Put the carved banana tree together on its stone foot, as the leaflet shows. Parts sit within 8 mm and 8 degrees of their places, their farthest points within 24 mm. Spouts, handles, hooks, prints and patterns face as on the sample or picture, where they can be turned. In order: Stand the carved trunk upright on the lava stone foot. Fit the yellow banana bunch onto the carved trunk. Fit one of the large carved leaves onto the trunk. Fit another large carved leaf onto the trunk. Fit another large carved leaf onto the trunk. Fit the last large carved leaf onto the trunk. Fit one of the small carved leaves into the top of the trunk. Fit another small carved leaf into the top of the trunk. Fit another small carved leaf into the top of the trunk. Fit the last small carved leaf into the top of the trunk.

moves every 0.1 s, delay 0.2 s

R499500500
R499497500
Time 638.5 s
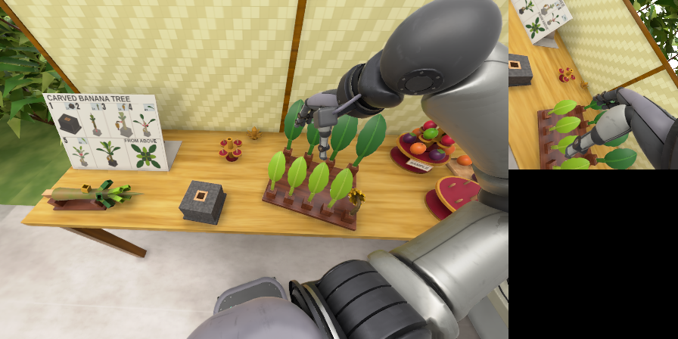C552 R525555312500600500471500596081t513490603i518589604m503590605r489590602e594552274

R499492500e500493500
R499483499e500484500
R498474499e500475500
R498467499e499470500
R499467500e499470500
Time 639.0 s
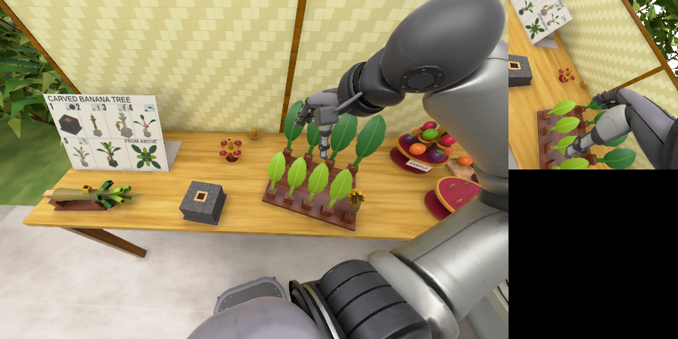C552 R525555312500600500471500596081t513490603i518589604m503590605r489590602e594551274

R499469500e500472500
R499471500e500472500
R499472500e500472500
R499472500e500472500
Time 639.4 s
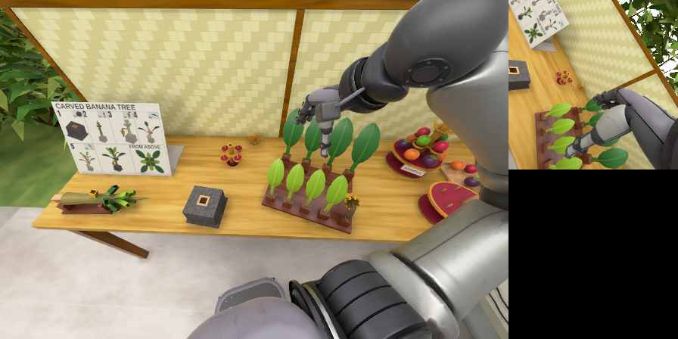C552 R525553312500600500471500596081t513490603i518589604m503590605r489590602e594551274

R499471500e500472500
R499471500e500472500
R499473499e501473499
R499478499e502476499
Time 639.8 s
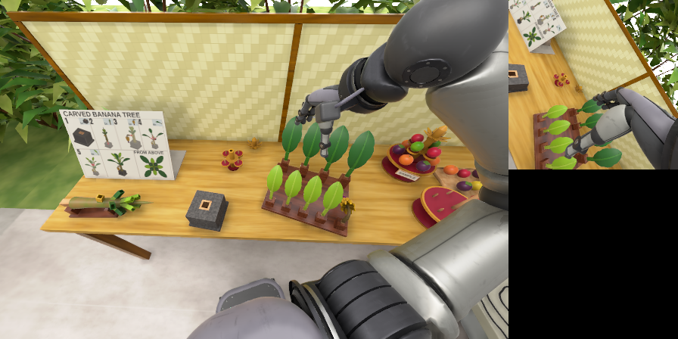C552 R525553312500600500471500596081t513490603i518589604m503590605r489590602e593551274

hold
hold
hold
hold
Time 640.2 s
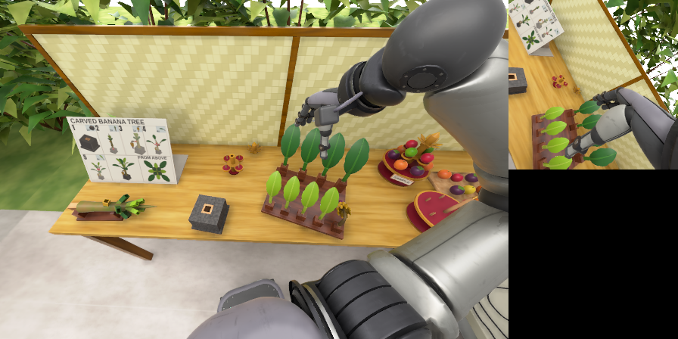C552 R525555312500600500471500596081t513490603i518589604m503590605r489590602e594552274

hold
B502505502
B504514505
R496499500 B508527510
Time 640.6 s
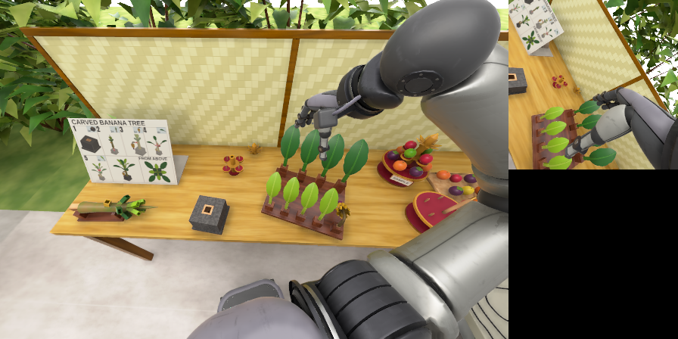C552 R525555312500600500471500596081t513490603i518589604m503590605r489590602e593552274

B511538514
B514547518
B516555520
B518561522
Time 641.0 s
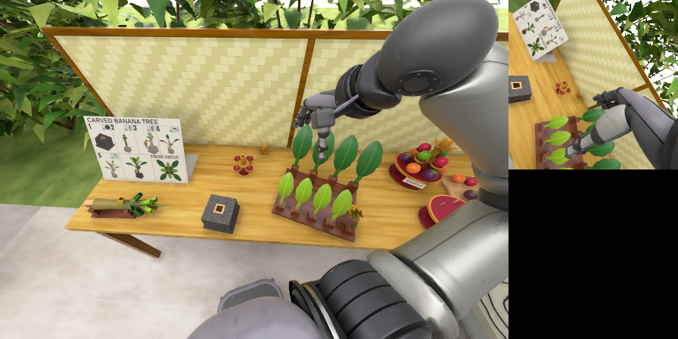C552 R524555312500600500471500596081t513490603i518589604m503590605r489590602e596552274

B519564524
B519565525
B519565524
B518563523
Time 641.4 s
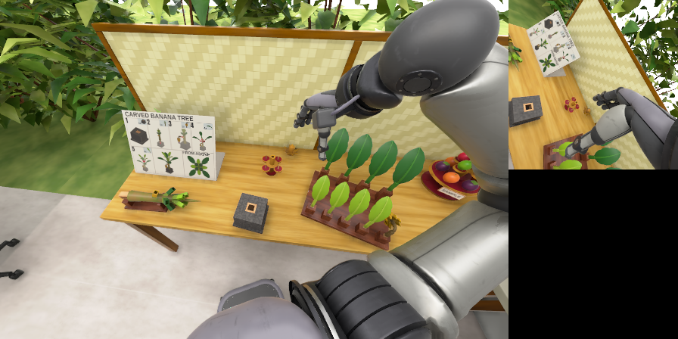C552 R525555312500600500471500596081t513490603i518589604m503590605r489590602e594552274

B517558521
B515550519
B513541516
B510532512
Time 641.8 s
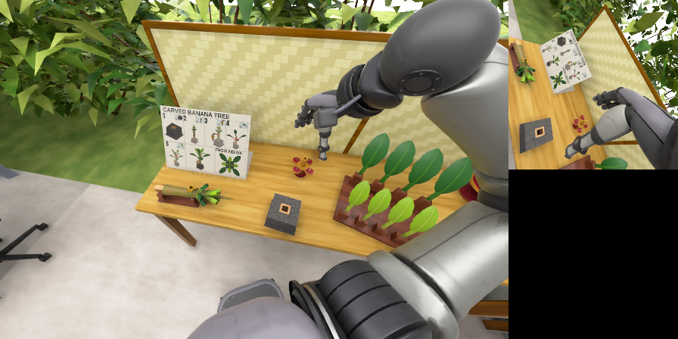C552 R526555312501600500471500596081t513490603i518589604m503590605r489590602e595552274

B506521508
B503509504
hold
hold
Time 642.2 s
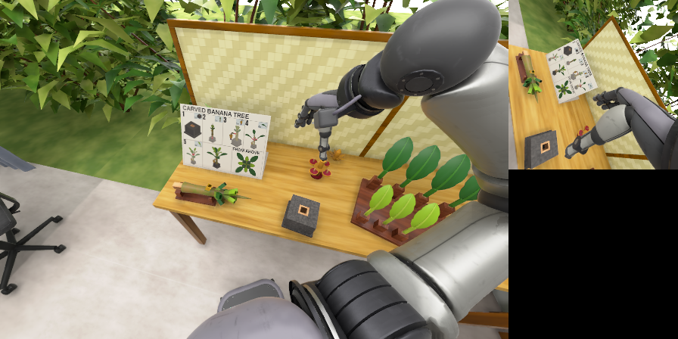C552 R526555312501600500471500596081t513490603i518589604m503590605r489590602e596552274

hold
hold
hold
R491507502501501500500t500507501i500493501m500492500r500493500
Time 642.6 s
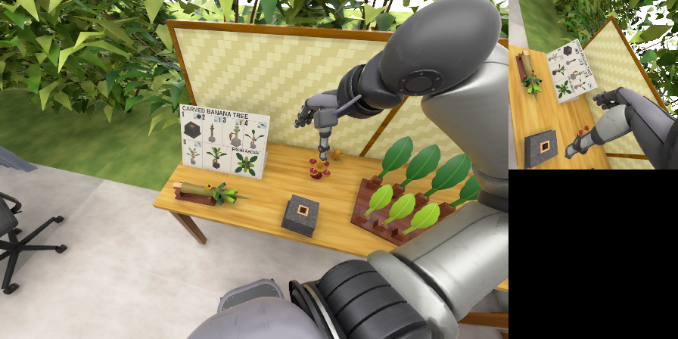C552 R525555312500600500471500596081t513490603i518589604m503590605r489590602e594552274

R485516506501502500500t500512501i500488501m500488500r500488500
R474529512502503499500t500512501i500487501m500488500r500488500
R464538517502503498500t500504501i500499500m500499500r500494500
R456545521503503498500t500516500i500492500m500496500r500495500
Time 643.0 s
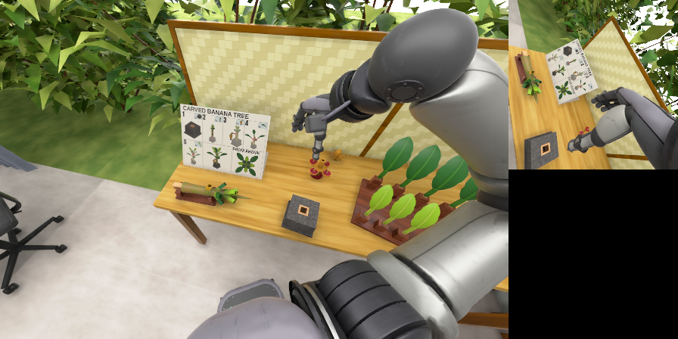C552 R522559313500600501473499596065t513500605i518577606m503579605r490579602e593551275

R452549523504503498500t500502500i500500499m500499500
R451552525505503498500t501515499i500492500m500494500
R450553525505503498500t500496499i500500499m500497500
R449553525505503499500t500507499i500494500m500497500e456486539
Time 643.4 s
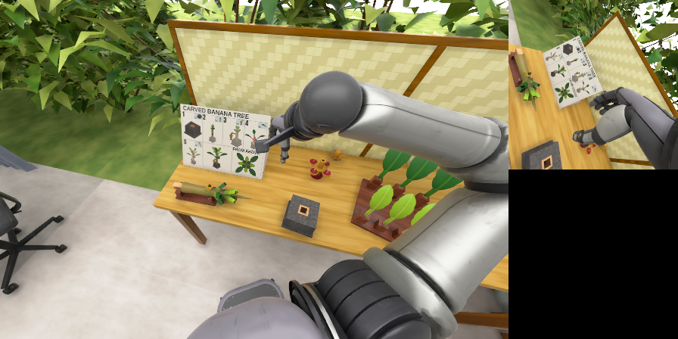C552 R508574321503600504476497597053t513509605i518574605m503576605r490574602e586546283

R449553525505503499500t500493500i500502500m500499500e450491541
R448553525505504500500t500495500e445497541
R448553524505504501500
R447553522505505501500
